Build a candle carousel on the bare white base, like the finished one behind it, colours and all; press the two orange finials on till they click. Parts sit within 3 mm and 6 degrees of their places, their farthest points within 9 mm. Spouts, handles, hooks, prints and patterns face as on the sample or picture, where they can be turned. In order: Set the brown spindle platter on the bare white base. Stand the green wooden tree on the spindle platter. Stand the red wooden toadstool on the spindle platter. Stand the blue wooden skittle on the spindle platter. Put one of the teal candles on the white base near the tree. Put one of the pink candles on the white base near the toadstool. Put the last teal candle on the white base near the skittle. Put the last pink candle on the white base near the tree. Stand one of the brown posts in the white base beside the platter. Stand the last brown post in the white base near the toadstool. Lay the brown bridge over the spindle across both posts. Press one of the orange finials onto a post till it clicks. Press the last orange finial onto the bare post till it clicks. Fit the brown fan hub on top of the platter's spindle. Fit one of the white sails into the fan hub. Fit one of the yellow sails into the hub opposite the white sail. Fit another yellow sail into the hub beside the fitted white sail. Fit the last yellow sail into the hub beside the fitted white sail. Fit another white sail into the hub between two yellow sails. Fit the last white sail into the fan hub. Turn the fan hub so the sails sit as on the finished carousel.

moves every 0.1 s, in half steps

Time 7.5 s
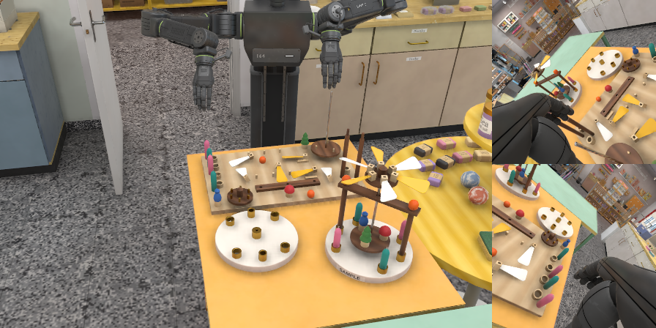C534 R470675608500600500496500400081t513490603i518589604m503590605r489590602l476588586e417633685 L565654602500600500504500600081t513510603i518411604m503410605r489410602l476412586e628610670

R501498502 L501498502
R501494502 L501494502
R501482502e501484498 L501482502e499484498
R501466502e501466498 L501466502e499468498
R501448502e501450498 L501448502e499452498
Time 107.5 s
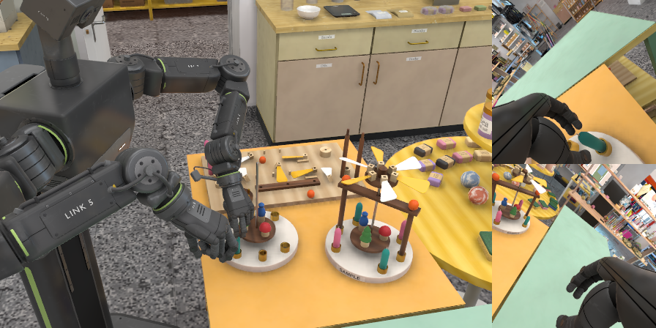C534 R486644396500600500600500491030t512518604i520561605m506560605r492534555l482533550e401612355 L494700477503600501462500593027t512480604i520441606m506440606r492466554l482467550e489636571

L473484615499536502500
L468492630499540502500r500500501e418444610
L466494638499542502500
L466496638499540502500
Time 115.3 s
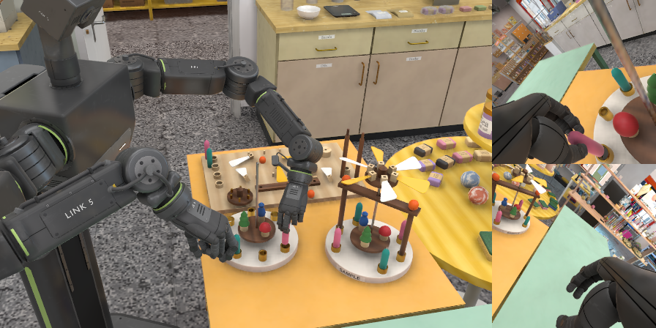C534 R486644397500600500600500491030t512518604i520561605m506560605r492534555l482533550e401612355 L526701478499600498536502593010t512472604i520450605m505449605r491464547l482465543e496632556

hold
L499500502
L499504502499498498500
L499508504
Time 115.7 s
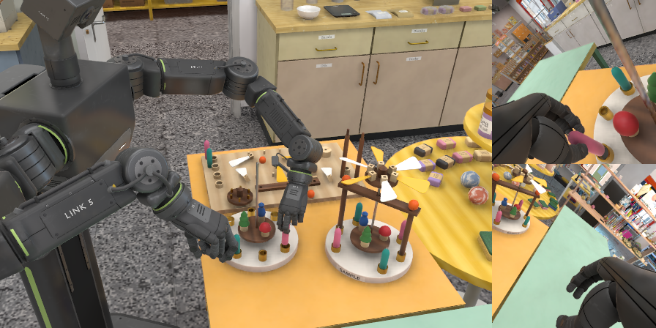C534 R486644396500600500600500491030t512518604i520561605m506560605r492534555l482533550e401612355 L527701478499600498536502593010t512472604i520450605m505449605r491464547l482465543e496633556

L499510504
L497512503498500499500
L497512503
L498512501
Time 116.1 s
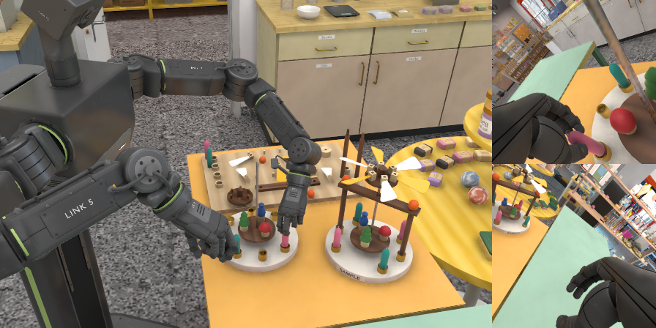C534 R486644397500600500600500491030t512518604i520561605m506560605r492534555l482533550e401612355 L526703479500600497536503593010t512472604i520450605m505449605r491464547l482465543e496634556

L499510502
L499512502
L498514501t501489496i498506498
L498516501t501487496i498507498m500506498
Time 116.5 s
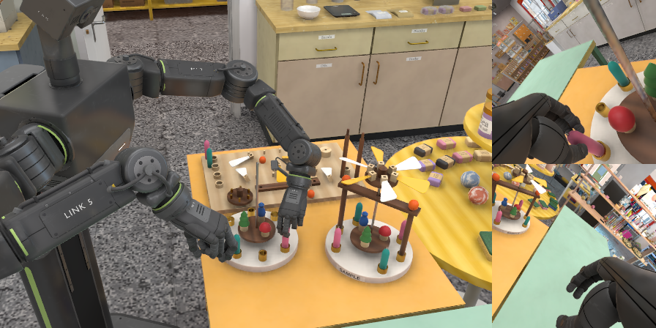C534 R485644397500600500600500491030t512518604i520561605m506560605r492534555l482533550e401612355 L527705479500600497536503593010t512472604i520450605m505449605r491464547l482465543e496635556

L498518501t502485495i498508498m500507497
L499520504t502484495
L499522504i499508497m500508497
L499524504m500507497
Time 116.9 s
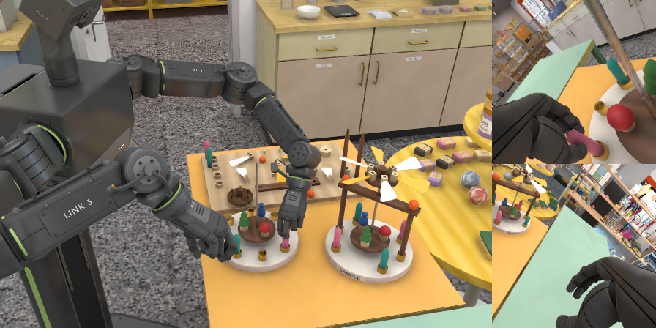C534 R485644397500600500600500491030t512518604i520561605m506560605r492534555l482533550e401612355 L527706478500600497536503593009t512472604i520451605m505450604r491464547l482465543e496636555

hold
hold
hold
hold
hold
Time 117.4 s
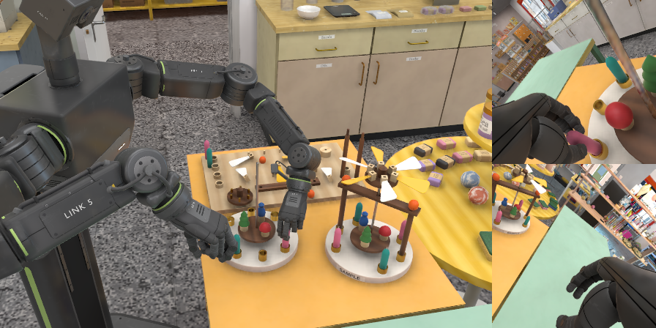C534 R485644397500600500600500491030t512518604i520561605m506560605r492534555l482533550e401612355 L527707478500600497536503593009t511472604i520451604m505450604r491464547l482465543e496637555

L497514503t504477491i497511496m500511496
L497518503502500499500t505474489i497513495m499512495
L497522503t505474488
L497524503504500499500m499513494e503502488
L499522504
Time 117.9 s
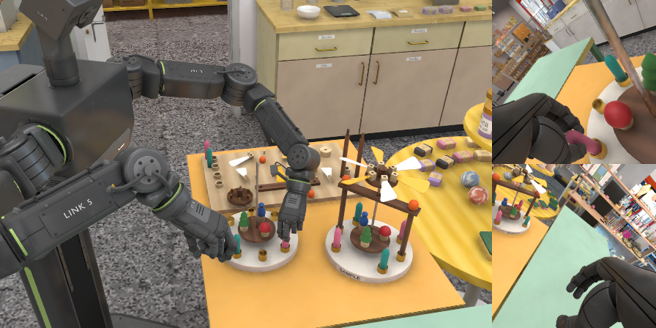C534 R485644397500600500600500491030t512518604i520561605m506560605r492534555l482533550e401612355 L527708478501600498536502593008t511471603i519451605m504450605r491464547l482465543e496637555

Lt505474488i498512495
L499518504
L499512504
L499508504
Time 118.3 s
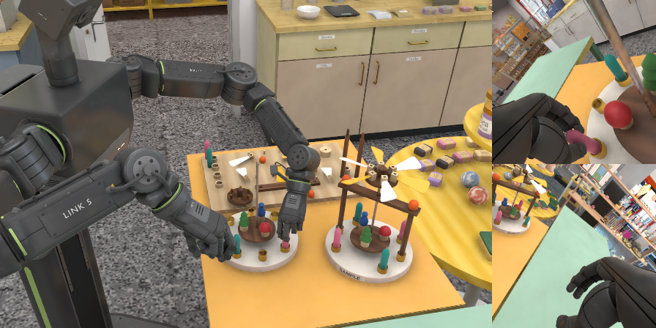C534 R485644397500600500600500491030t512518604i520561605m506560605r492534555l482533550e401612355 L527708478501600498535501593008t512471603i520450604m505450605r491464547l482465543e496636554

L497506503
L497506503
L497506503
hold
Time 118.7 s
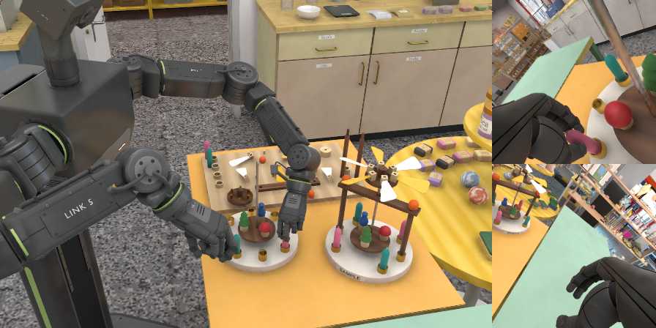C534 R486644397500600500600500491030t512518604i520561605m506560605r492534555l482533550e401612355 L527708478501600499536501593008t512471603i520450605m505450605r491464547l482465543e496636554

hold
L497504503t502485495i499507498m500507497
L497502503t500499500i500501500m500501500
L497500503t500501500i500499500m500499500
Lt500501500i500498500m500498500
Lt500501500i500498500m500498500
Lt500502500i500497500m500497500
Lt501508500i500493500m500493500r500500501l500500501
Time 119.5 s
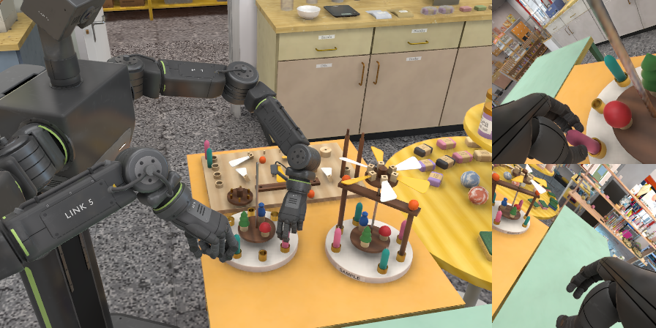C534 R486644397500600500600500491030t512518604i520561605m506560605r492534555l482533550e401612355 L527708479501600499536501593015t511474604i520446605m504446605r491464547l482465543e496636555

Li500493500m501492500r500502505l500502504
Li500495500m501495500r500501504l500501503
Lm501499500r500502506l501502504
Lt500501501l500500502
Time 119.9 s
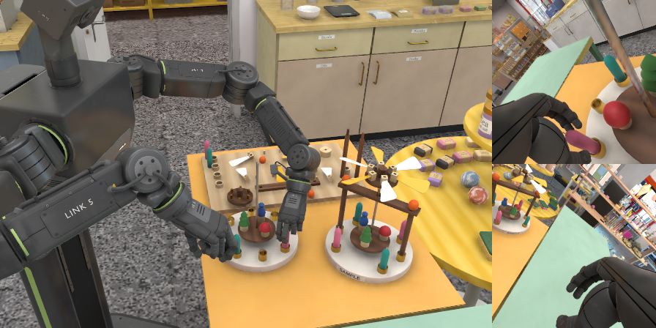C534 R486644397500600500600500491030t512518604i520561605m506560605r492534555l482533550e401612355 L527708479501600499536501593028t512481604i520440605m506440605r492466552l482467547e496636555

L499496502r500501504
L498480501r500500502l500500501
L499462504l500500501
L496452515500498500500l501501502
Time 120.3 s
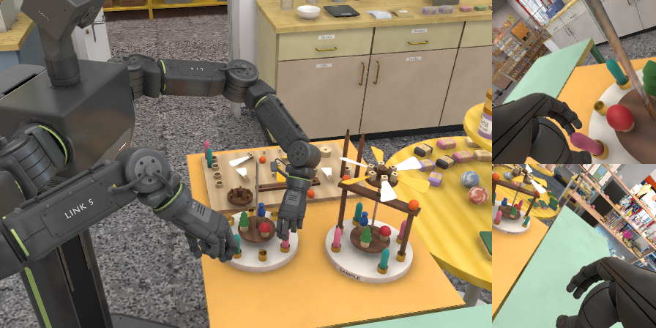C534 R486644396500600500600500491030t512518604i520561605m506560605r492534555l482533550e401612355 L527704479501600499536501593028t512481605i520440605m506440605r492466555l482467548e496634555

L495450534
L492462568500494500500e482474559
L490476599500492500500e467476582
L483490624500490500500e455486596
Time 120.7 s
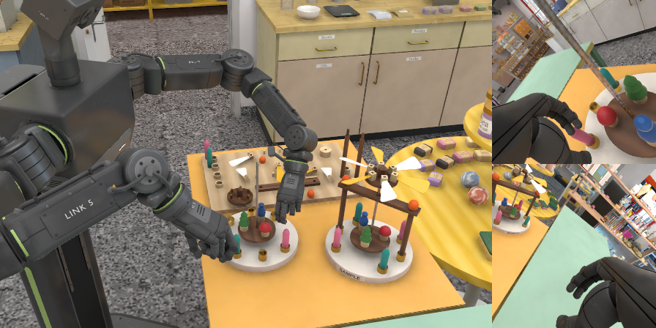C534 R486644396500600500600500491030t512518604i520561605m506560605r492534555l482533550e401612355 L526699490501600499532501595028t512481605i520440605m506440605r492466555l482467550e493630564

L476494634500490500500e443488603
L465496636499490502500e432492604
L455496633499490502500e425490600
L446498630501490502500e415492597
